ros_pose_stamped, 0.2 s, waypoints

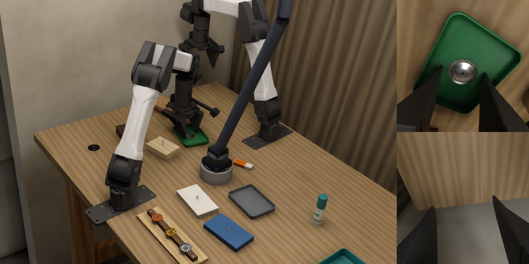R 398 -297 127, 3 -1 -100, 1 100 0, 75. L 210 -75 18, 0 -1 -100, -6 100 -1, 52. Camera -870 898 946, 62 -58 -54, -65 -76 7
right_pose: {position: {x: 0.3979, y: -0.2975, z: 0.1266}, orientation: {x: 0.006, y: 1.000, z: -0.003, w: 0.015}}
right_gripper: {position: 0.0750}
left_pose: {position: {x: 0.2097, y: -0.0750, z: 0.0176}, orientation: {x: 0.029, y: -1.000, z: 0.005, w: 0.001}}
left_gripper: {position: 0.0522}

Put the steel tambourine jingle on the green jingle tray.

right_pose: {position: {x: 0.3979, y: -0.2974, z: 0.1267}, orientation: {x: 0.006, y: 1.000, z: -0.003, w: 0.015}}
left_pose: {position: {x: 0.2097, y: -0.0750, z: 0.0237}, orientation: {x: 0.029, y: -1.000, z: 0.005, w: 0.001}}
